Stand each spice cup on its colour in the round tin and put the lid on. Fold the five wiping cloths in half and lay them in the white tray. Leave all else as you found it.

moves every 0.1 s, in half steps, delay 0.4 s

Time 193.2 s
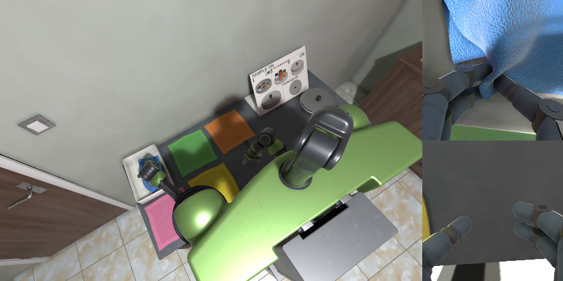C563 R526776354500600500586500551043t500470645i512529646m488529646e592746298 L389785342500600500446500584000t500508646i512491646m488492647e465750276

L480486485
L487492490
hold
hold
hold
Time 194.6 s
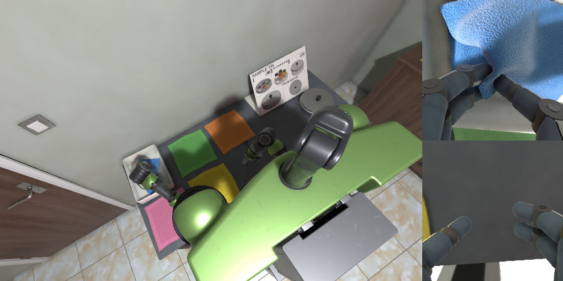C563 R526776354500600500586500551043t500470645i512529646m488529646e592746298 L382779338500600500451500587000t500508646i512491646m488492647e460749277

L508530487500488502500
L508528489500490502500
L508526491500492502500
L509524495502494500500
L509524497
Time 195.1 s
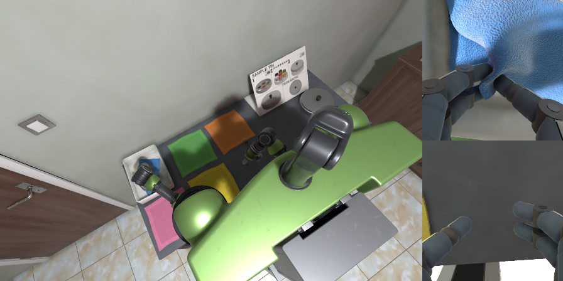C563 R526776354500600500586500551043t500470645i512529646m488529646e592746298 L383785336500600500445500583000t500508646i512491646m488492647e463749275

L509526495500496500500
L507524495500496500500
L507522497500494500500
hold
L504508499
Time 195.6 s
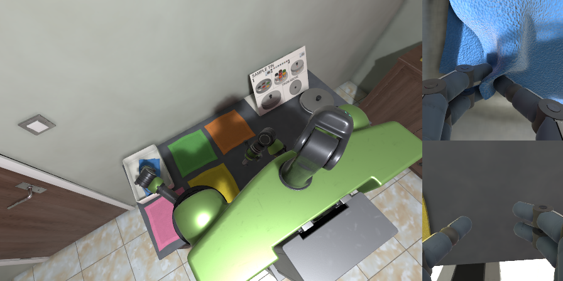C563 R526776354500600500586500551043t500470645i512529646m488529646e592746298 L385791334500600500441500581000t500508646i512491646m488492647e466750273

hold
hold
hold
Li500512495m500514494
Lt500494496i500502498m500504497
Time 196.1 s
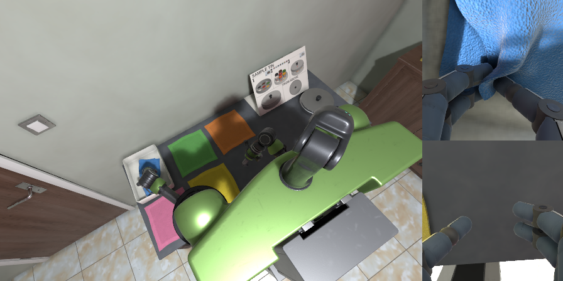C563 R526776354500600500586500551043t500470645i512529646m488529646e592746298 L385793334500600500439500579000t500508646i512491646m488492647e467750273

Lt500515500i500484501m500484500
Lt500526500i500476501m500478500
Lt500530500i500473500m500470500
Lt500526499m500480500
Li500491499
Lt500504500i500497500m500497500
Lt500497501
hold
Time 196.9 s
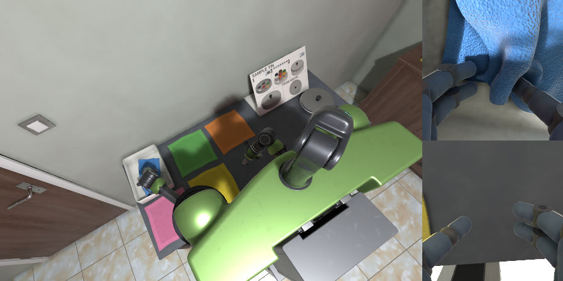C563 R525776354500600500586500551043t500470645i512529646m488529646e592746298 L385794334500600500439500579041t500530646i512471647m488473647e467750273

hold
hold
hold
L500488498
L500476500
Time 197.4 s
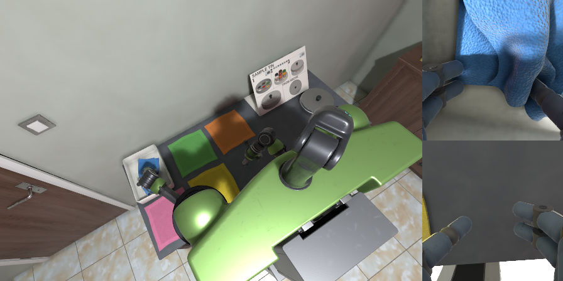C563 R525776354500600500586500551043t500470645i512529646m488529646e592746298 L385794334500600500439500579060t500539646i512462647m488462647e467750273

L500462502
L500454502
L499450506500502500500
L498450512500504500500
L494450523500508500500
L491452533500512500500
